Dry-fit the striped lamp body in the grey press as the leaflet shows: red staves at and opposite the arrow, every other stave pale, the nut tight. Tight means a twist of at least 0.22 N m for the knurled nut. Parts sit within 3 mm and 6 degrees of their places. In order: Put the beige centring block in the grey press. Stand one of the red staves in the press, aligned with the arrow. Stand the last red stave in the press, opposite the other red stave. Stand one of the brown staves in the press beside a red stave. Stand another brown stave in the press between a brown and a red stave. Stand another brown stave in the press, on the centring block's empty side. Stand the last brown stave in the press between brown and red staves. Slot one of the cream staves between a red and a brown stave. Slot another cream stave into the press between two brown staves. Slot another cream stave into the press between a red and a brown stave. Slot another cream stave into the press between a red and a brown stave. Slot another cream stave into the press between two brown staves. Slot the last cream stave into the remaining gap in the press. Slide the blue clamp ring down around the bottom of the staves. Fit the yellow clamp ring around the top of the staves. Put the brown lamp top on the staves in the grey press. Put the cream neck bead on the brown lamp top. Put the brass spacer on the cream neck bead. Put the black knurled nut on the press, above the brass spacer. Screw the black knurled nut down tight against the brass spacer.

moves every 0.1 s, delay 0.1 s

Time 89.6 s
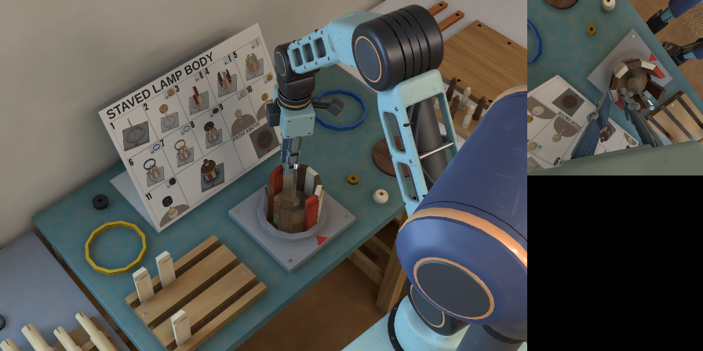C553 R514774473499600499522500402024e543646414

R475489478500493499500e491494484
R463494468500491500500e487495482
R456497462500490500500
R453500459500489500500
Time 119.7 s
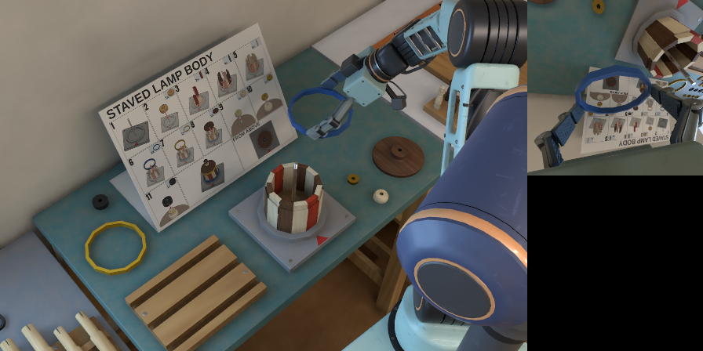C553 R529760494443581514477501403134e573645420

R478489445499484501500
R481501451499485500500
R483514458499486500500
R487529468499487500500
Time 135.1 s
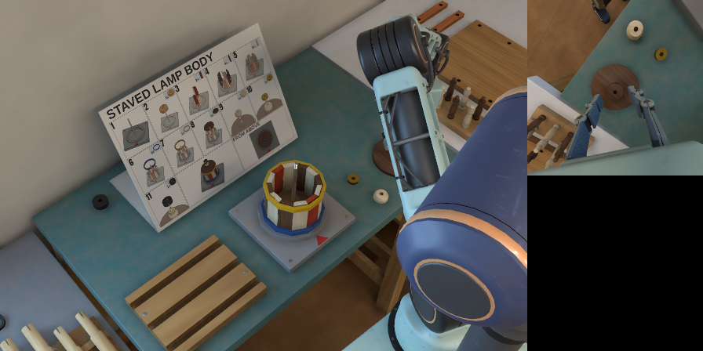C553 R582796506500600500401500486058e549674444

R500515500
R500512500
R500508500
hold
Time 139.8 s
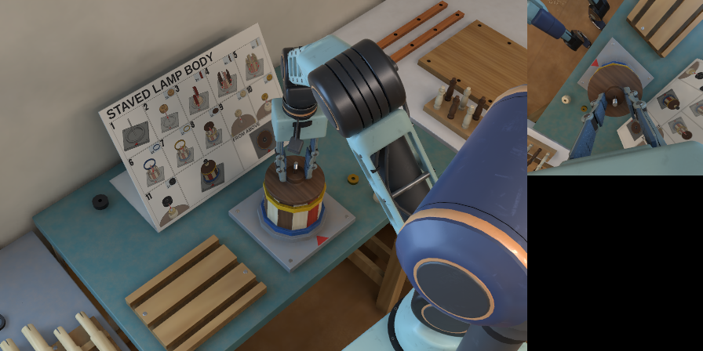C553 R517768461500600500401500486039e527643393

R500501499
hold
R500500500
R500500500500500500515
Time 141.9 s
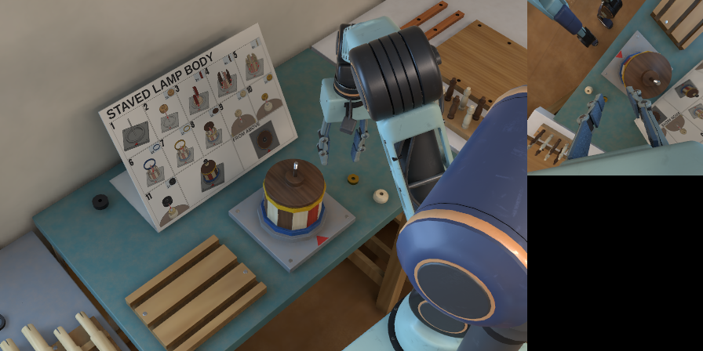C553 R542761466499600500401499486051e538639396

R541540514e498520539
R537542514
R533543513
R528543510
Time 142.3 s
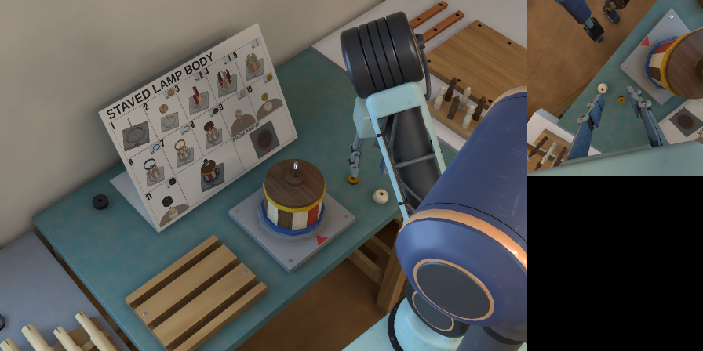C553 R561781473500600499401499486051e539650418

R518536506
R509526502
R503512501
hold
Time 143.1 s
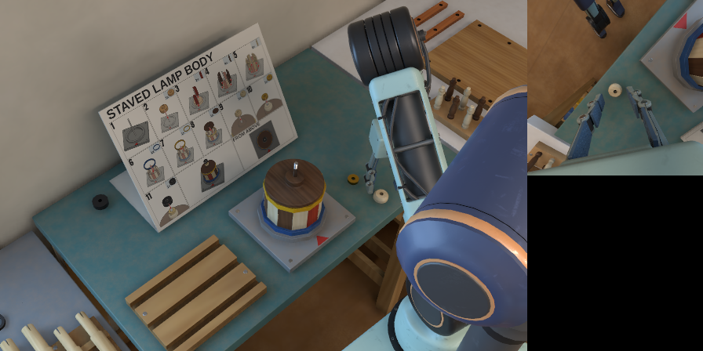C553 R568795475500600500401500486051e542657427

R500509500
R499513500
R499514500
R500513500
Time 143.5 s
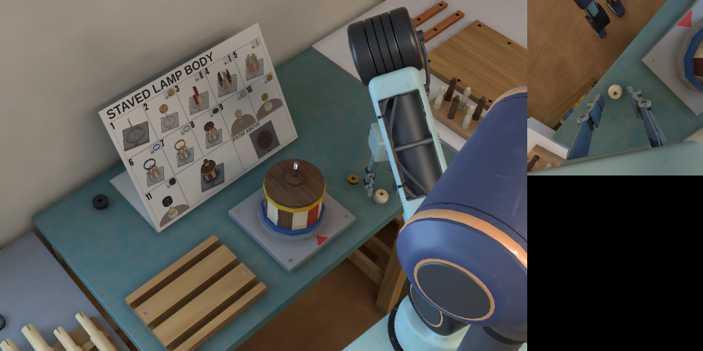C553 R568799475500600500401500486051e542659429

R500512500
R500508500
R501505500
hold
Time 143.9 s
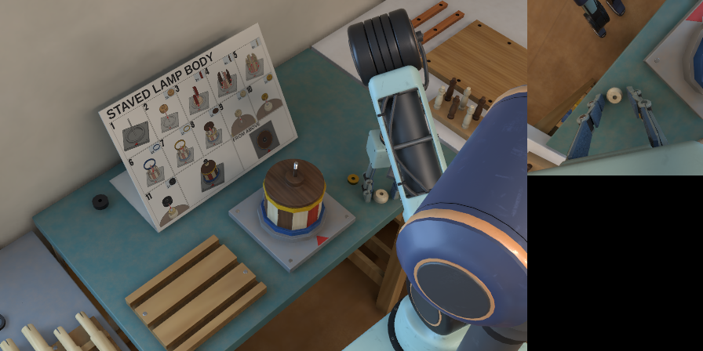C553 R568804475500600500401500486051e543662432

hold
R499500500
R499500500500500500470
hold
hold
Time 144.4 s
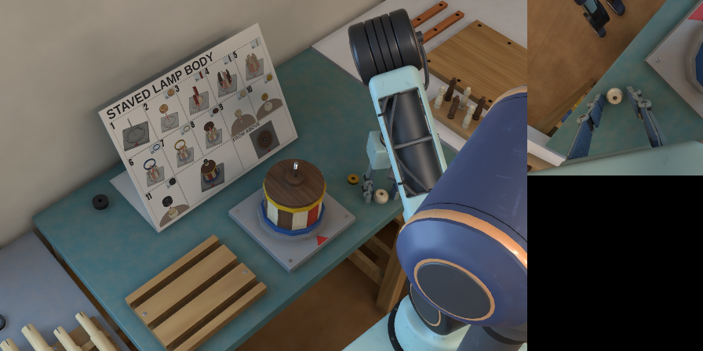C553 R568805475500600500401500486049e543662433

hold
hold
hold
hold
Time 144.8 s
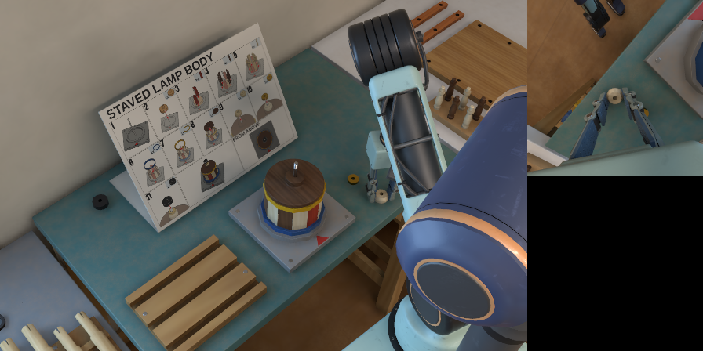C553 R568805475500600500401500486031e543662433

hold
R499490499
R496477499
R488465497e487480474
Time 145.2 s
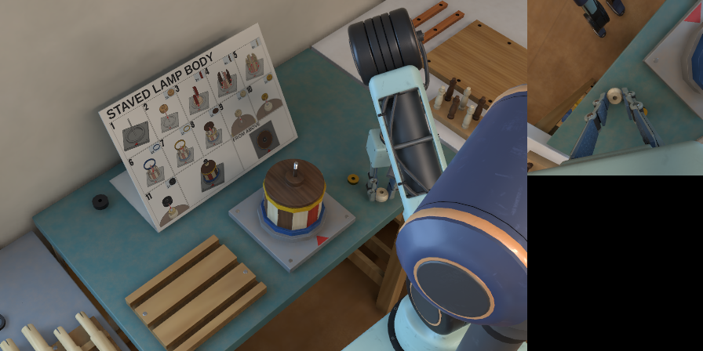C553 R567802475500600500401500486031e543661432

R478457494500500500500e483476465
R469454492
R464455490501500500500
R461457490
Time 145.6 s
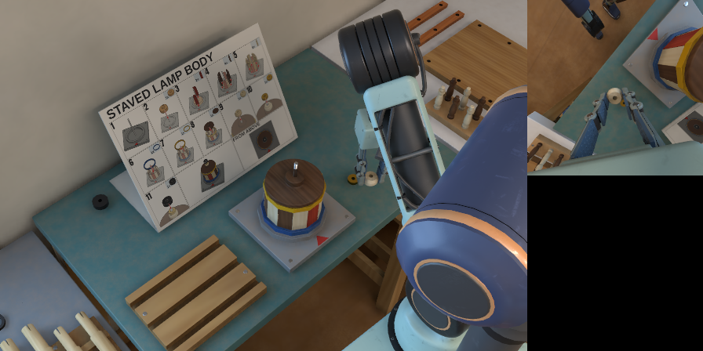C553 R557783472499600501401500486031e538650417

R459459489
R458459489
R457460489500500500500
R456463489e499489467
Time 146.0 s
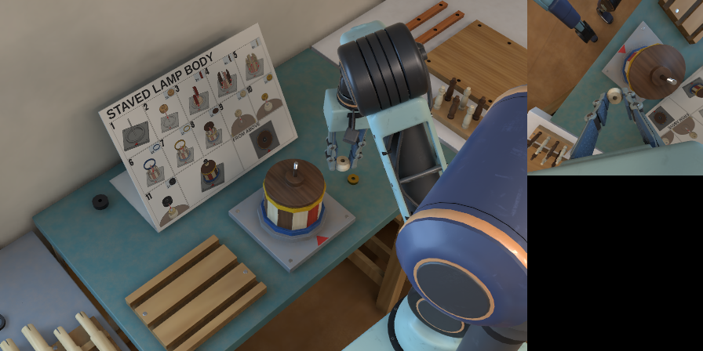C553 R539765467499600502401500486031e535641399

R455466489501500500500e498492472
R460476490
R468486492
R479500495
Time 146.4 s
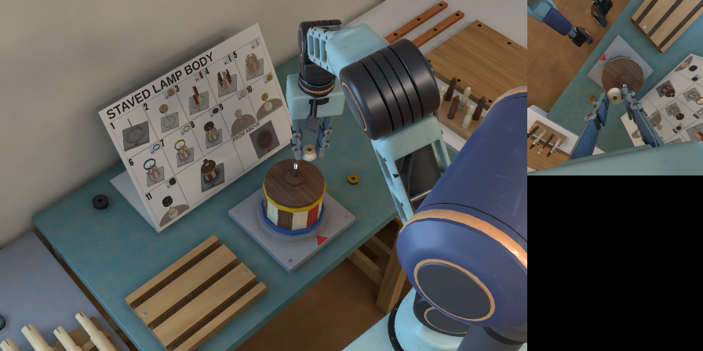C553 R522752463500600504401500486031e535637387

R488508497
R495508499
hold
hold
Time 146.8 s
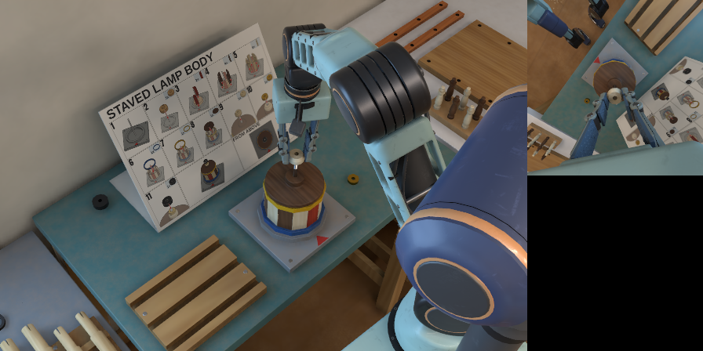C553 R517754462500600503401500486031e533638386

hold
R500504500501500500500
R500507500
R500509500
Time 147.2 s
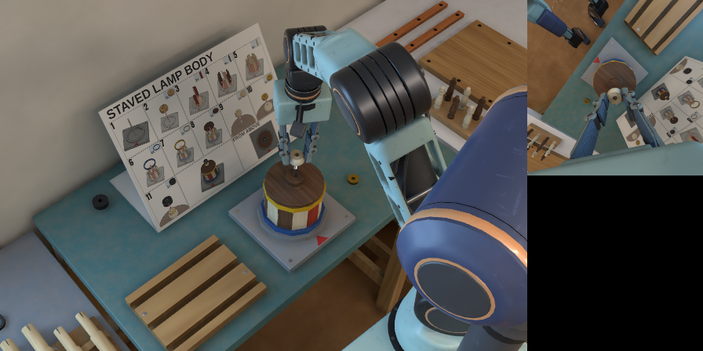C553 R517755462499600504401500486031e533638386

R500510500
R500514501
R500516501
R500516501
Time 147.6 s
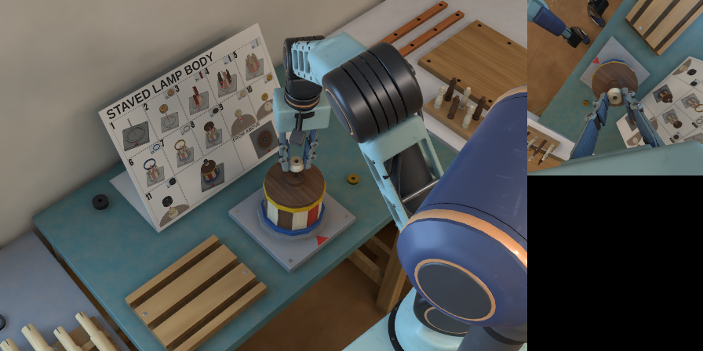C553 R517761461500600503401500486031e530640389

R500515501
R500511501
R500508501
hold
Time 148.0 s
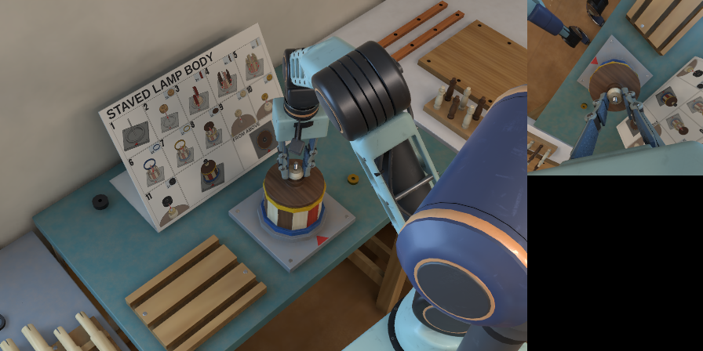C553 R517766461499600504401500486031e528642390

hold
R500500501500500500500
hold
hold
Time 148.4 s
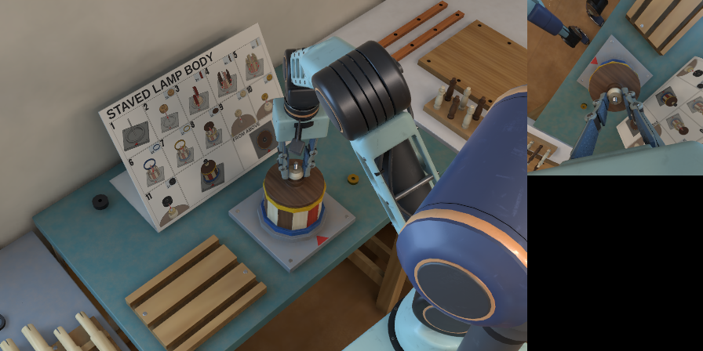C553 R517766461499600504401500486031e528642391

hold
R500500500
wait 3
R500500500500500500515
hold
hold
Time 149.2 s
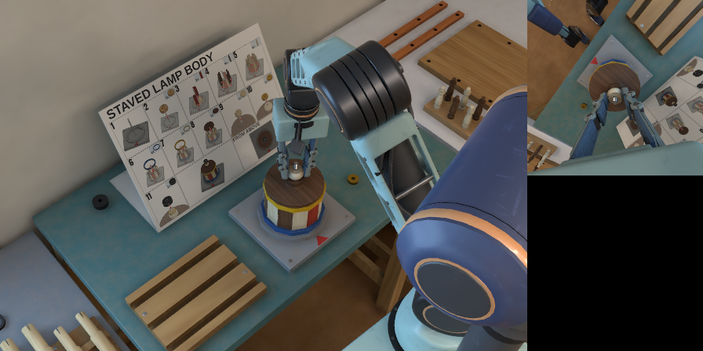C553 R517766461499600504401500486036e528642390

hold
hold
hold
R500492501
R500483503
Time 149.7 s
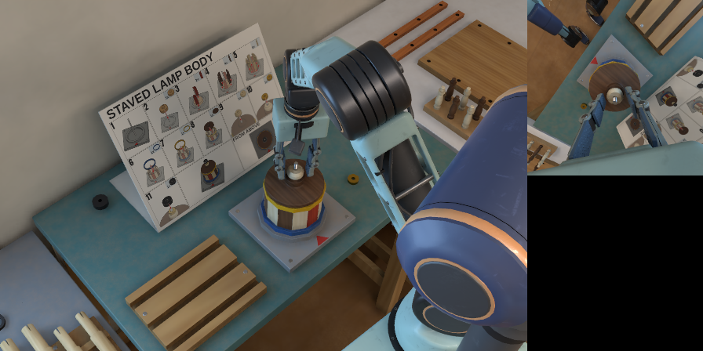C553 R517765462499600504401500486046e529641390

R500482510
R501489520
R505502533
R509514542499500500500
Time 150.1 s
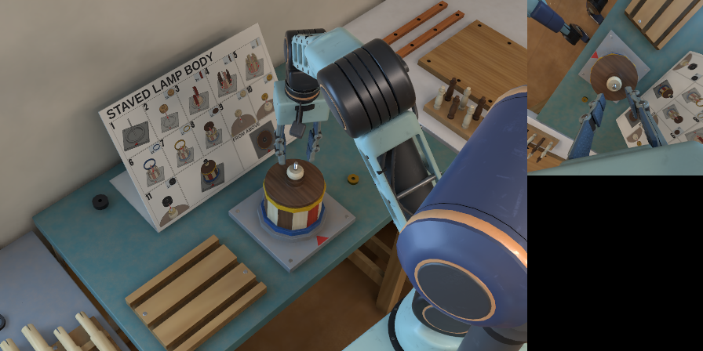C553 R518759468499600504401500486046e530641391

R516524544
R524529541499500500497
R533530532
R539530523e506518532
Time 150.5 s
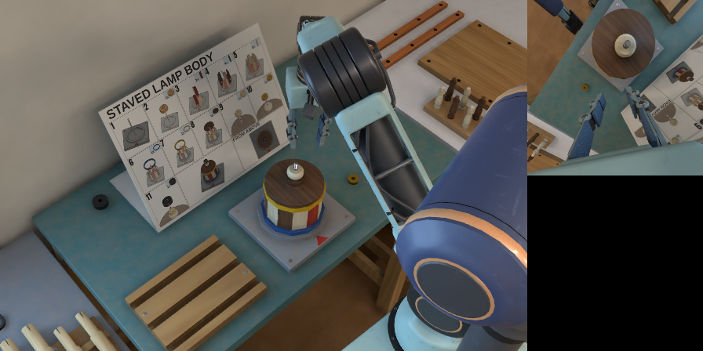C553 R526770486500600501401500486044e525652409

R544531512500500500500
R546533503
R542538497500500500500
R535540493
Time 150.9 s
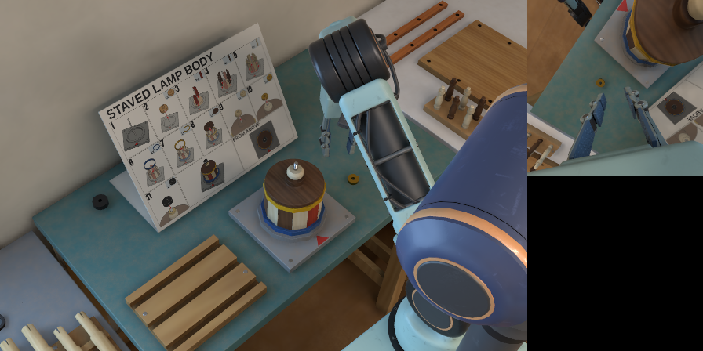C553 R545784490500600501401500486043e529659422

R522535495500500500500
R511526497
R503514499
hold
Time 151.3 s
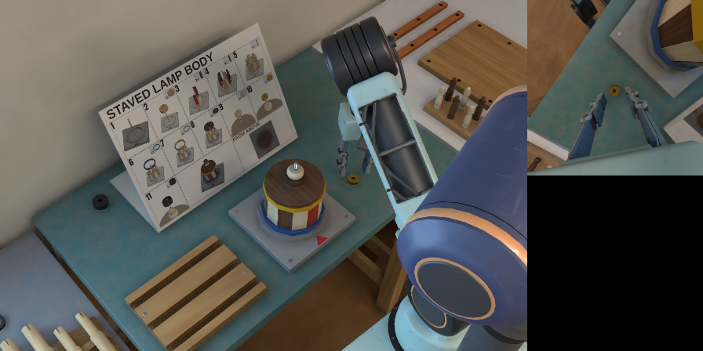C553 R553798489500600500401500486043e534664431

hold
hold
R501505500
R501510500
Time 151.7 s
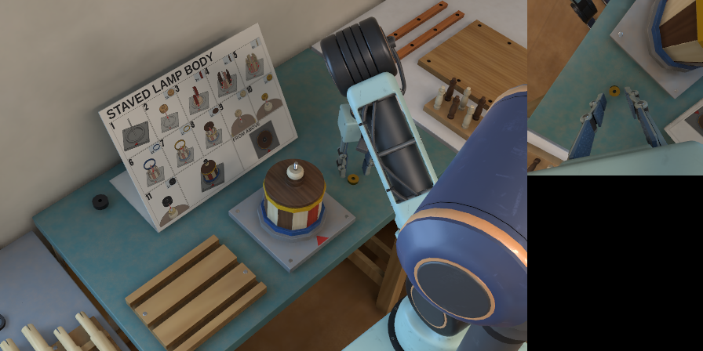C553 R553799489500600500401500486043e534665431

R500512500
R500512500
R500509500
R500506500
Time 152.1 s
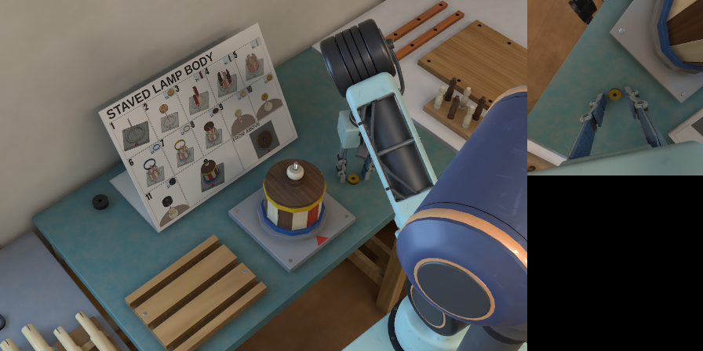C553 R553804488500600500401500486043e534668433

hold
hold
R500500500500500500471
hold
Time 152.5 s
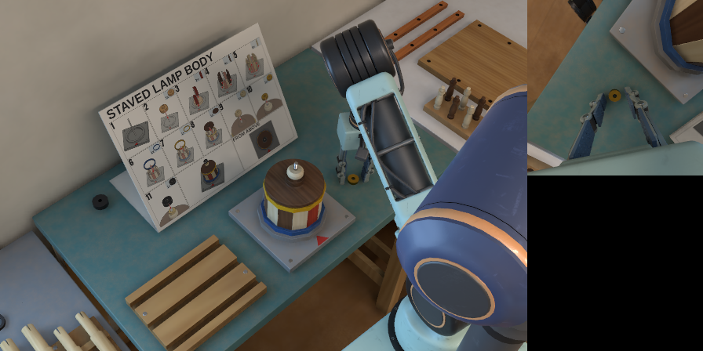C553 R553805488500600500401500486042e534669434

hold
hold
hold
hold
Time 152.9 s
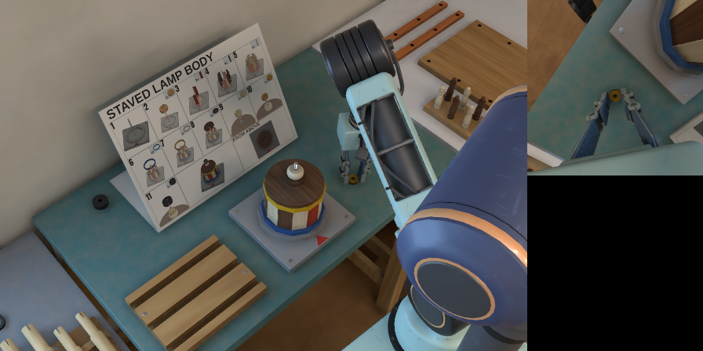C553 R553805488500600500401500486025e534669434

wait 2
R500487500
R500473500e496486486
R498457498
R494446496
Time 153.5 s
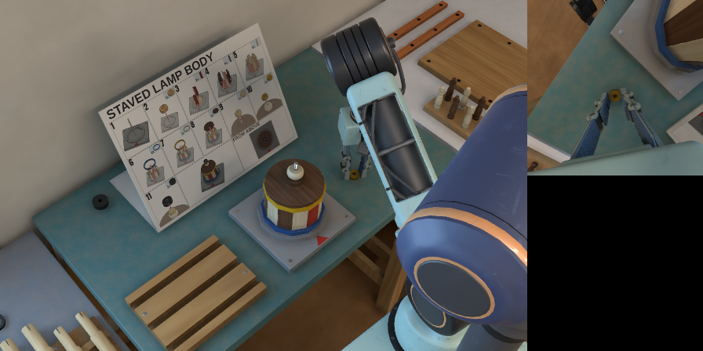C553 R553797488500600501401500486025e534662428

R486442490
R476445482
R466453474
R460460470
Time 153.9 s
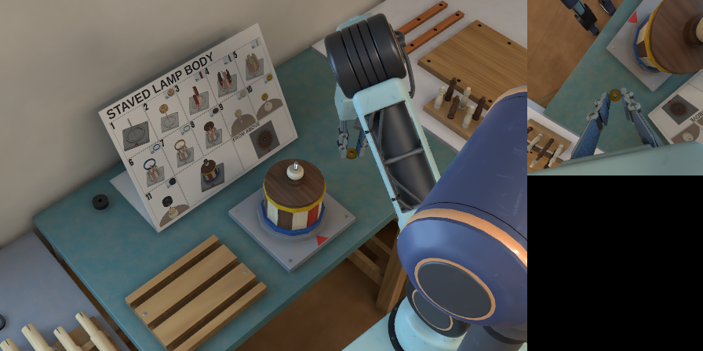C553 R547775484499600501401500486025e533651416

R458464468e495480457
R457466468
R458471468
R462477471
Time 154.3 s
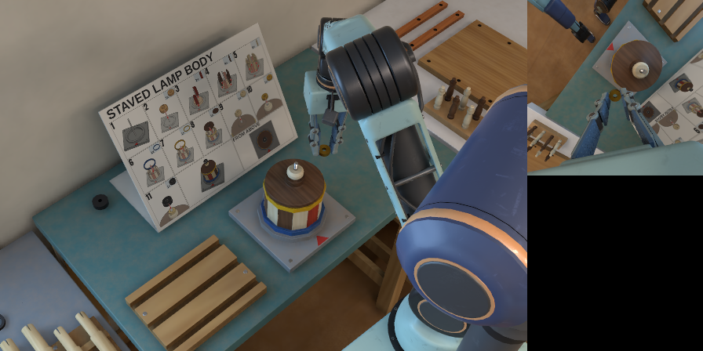C553 R530759471500600501401500486025e533641396

R472489480
R484501489
R493504496
R498502498
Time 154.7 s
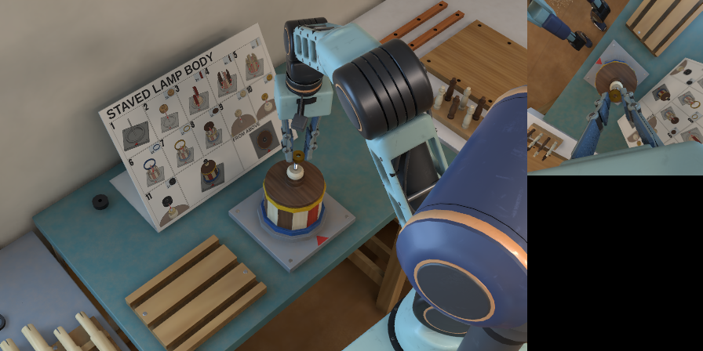C553 R518753462500600500401500486025e534638388

hold
hold
R500500501495500499500
R500501502491500499500
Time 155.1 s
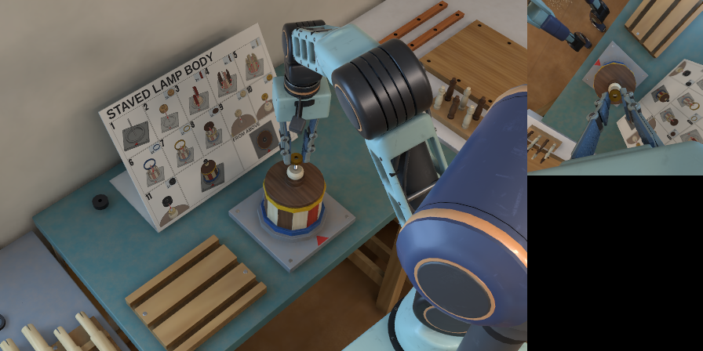C553 R517754461500600499401500486025e532639389

R500502503489500499500
R500501502490500499500
R501500501494500499500
hold
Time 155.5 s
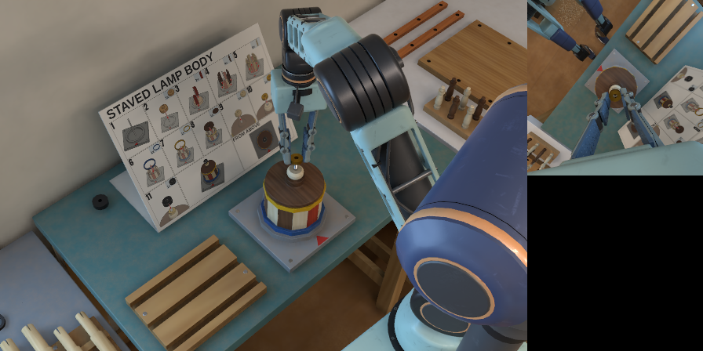C553 R517754462502599485401500486025e528643396

R500500500
hold
hold
R500499499505500501500
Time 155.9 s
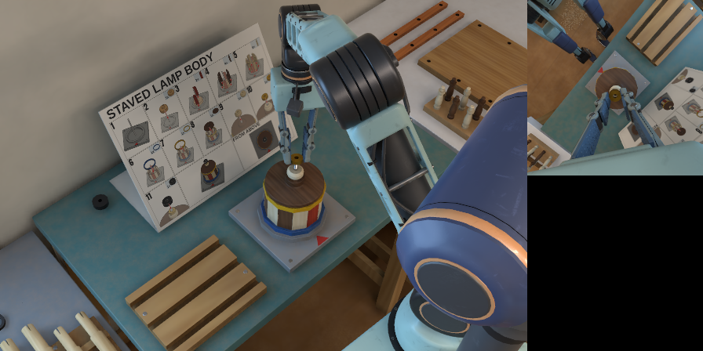C553 R517754462502599484401500486025e528644397

R500499498510500501500
R500498497511500501500
R500499498510500501500
hold
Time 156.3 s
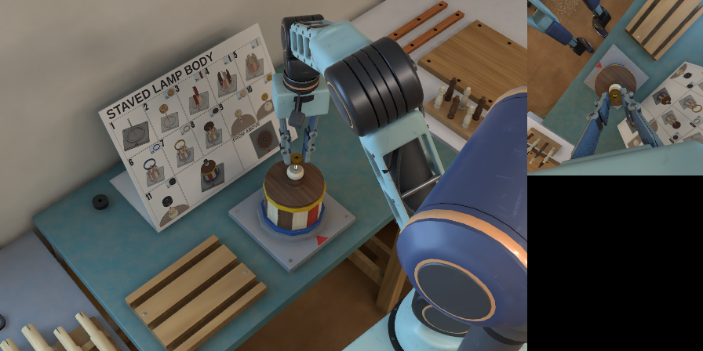C553 R517754461500600497401500486025e532640391

hold
R500500501500500500500
hold
hold
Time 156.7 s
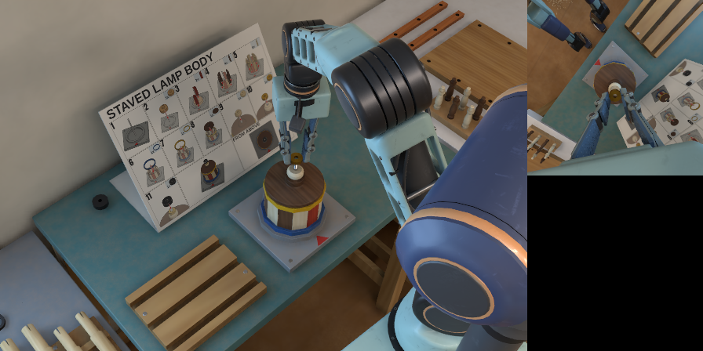C553 R517754461500600500401500486025e534638388

R500503499
R500506499
R500508500
R500509501e492504502
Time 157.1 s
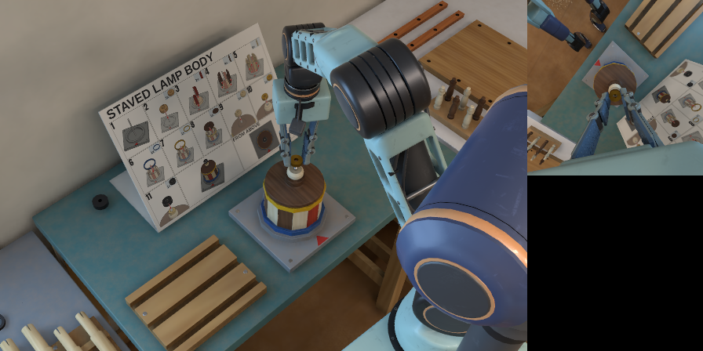C553 R517756461500600500401500486025e533639388

R500510501
R500510500
R500508499
R500506500
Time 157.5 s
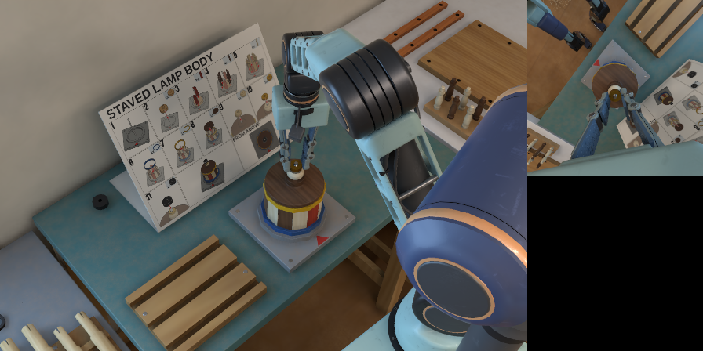C553 R517760461500600500401500486025e530641390

R500504500
hold
hold
R500500500500500500515
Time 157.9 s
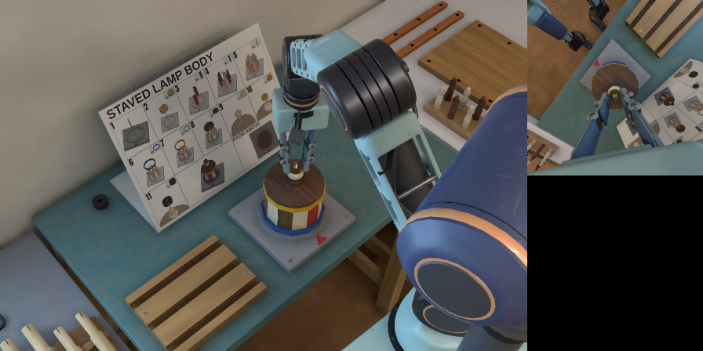C553 R517761461500600500401500486025e530641390

hold
hold
hold
hold
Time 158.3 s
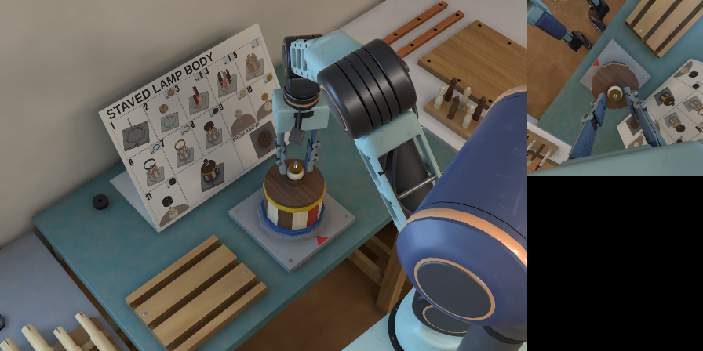C553 R517761461500600500401500486040e530641390

hold
R499489499
R498479497501500500500
R492476491502500500500
R483482484503500500503
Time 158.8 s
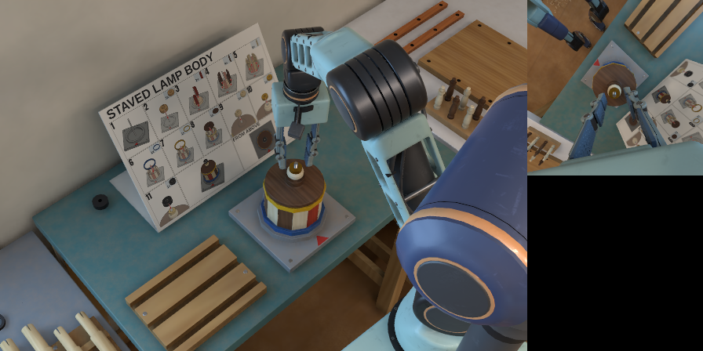C553 R516755460500600501401500486040e532639388

R470495475504500500500
R459508468504500501500
R452517468505500501500
R449521472505500501500e476510480
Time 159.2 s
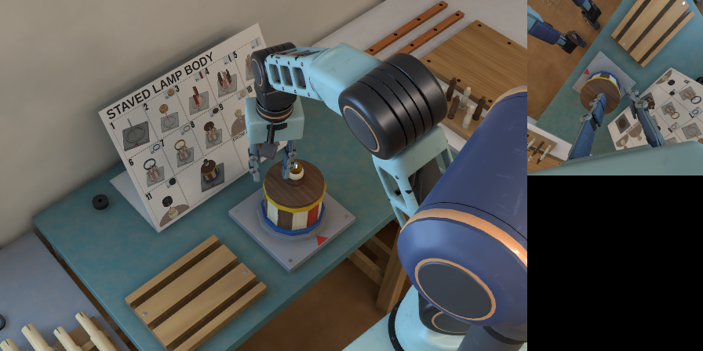C553 R502755449499600507401500486043e535636379

R447522476505500501500
R444522480505500501500
R443522485505500501503
R442523491505500501504
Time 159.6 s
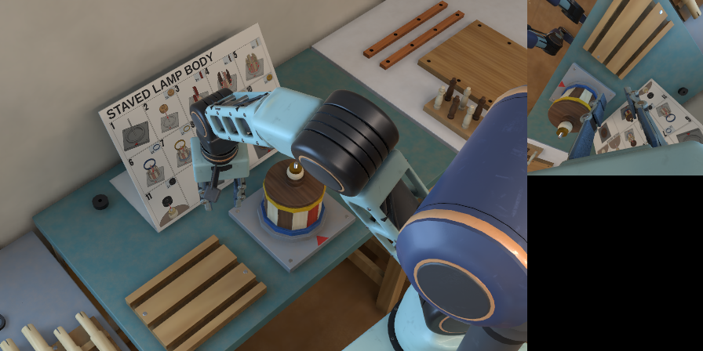C553 R479764439499599515401501486043e522642371

R441523496505500502500
R441522501505499502500
R442522507506499502500
R443522512506500502500
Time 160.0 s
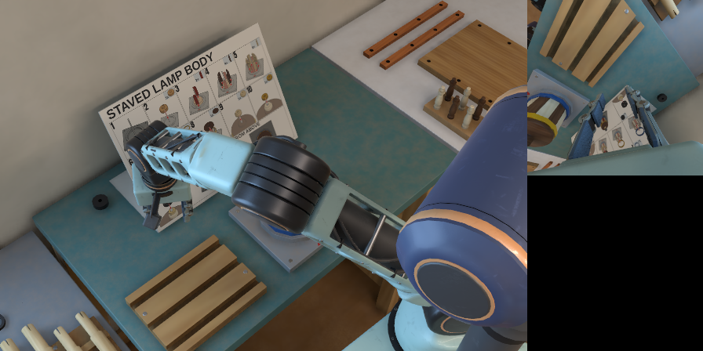C553 R453774437498597523401501486047e505656367

R444522518505500502500
R446522524505500502503
R449523532506500502500
R452522537506499503504
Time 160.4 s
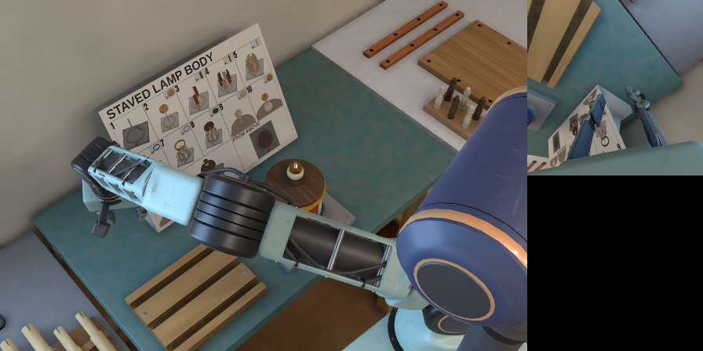C553 R428784445497595531401502487049e490676370

R460521544506499503500
R468520548506499502500
R480517542504499502500
R490511532503500502500
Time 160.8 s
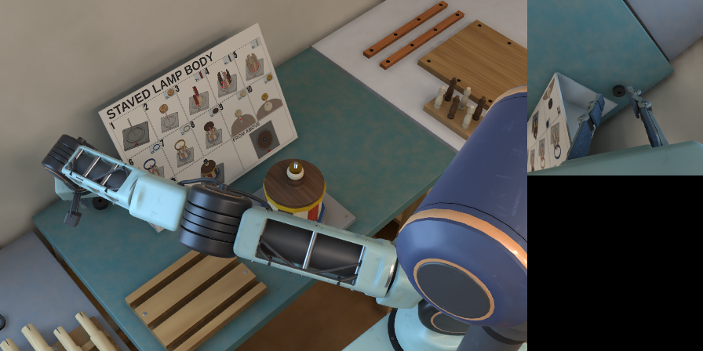C553 R412794463496592538401502486051e483701385

R496504518
R499501507
hold
R500499501
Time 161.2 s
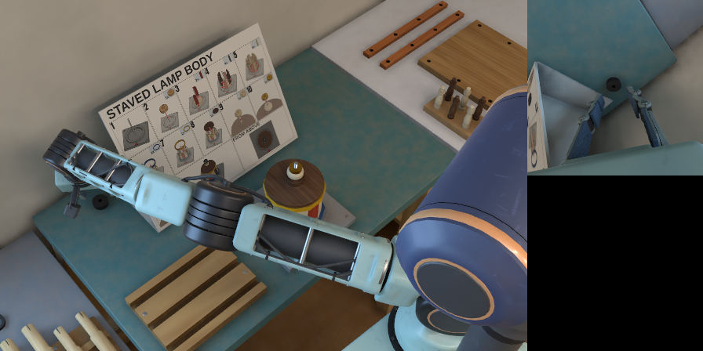C553 R410796469495592540401501486051e484710393

hold
R500501501
R500506501
R499512501
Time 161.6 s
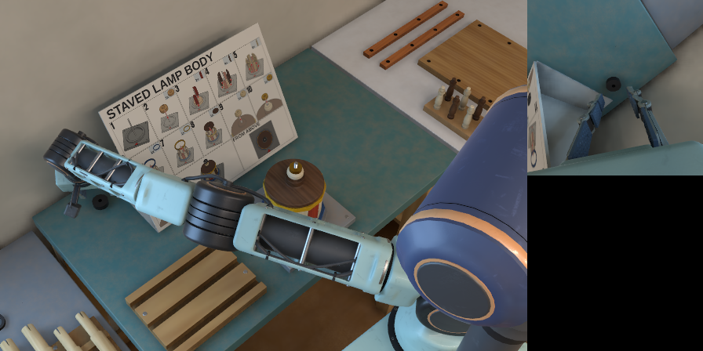C553 R410796469495592540401500486051e484709393

R499516500
R500516500
R500512501
R500507501
